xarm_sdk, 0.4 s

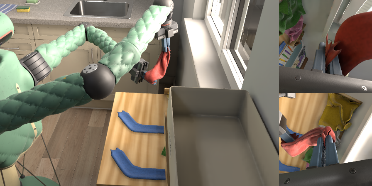R 669 466 351, 12 11 -99, 66 73 16, 4. L 642 363 227, 87 -47 -15, 21 8 97, 4. Camera 897 -750 933, -23 79 -56, 96 29 3
right.set_servo_cartesian([668.7, 466.3, 351.4, 170.8, 1.2, 137.9])
right.set_gripper_position(27)
left.set_servo_cartesian([641.8, 362.6, 227.4, 98.7, 9.9, 63.3])
left.set_gripper_position(29)

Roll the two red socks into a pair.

right.set_servo_cartesian([668.9, 474.4, 327.4, 174.1, 0.9, 140.4])
right.set_gripper_position(13)
left.set_servo_cartesian([645.2, 355.0, 231.1, 95.5, -5.4, 61.8])
left.set_gripper_position(2)
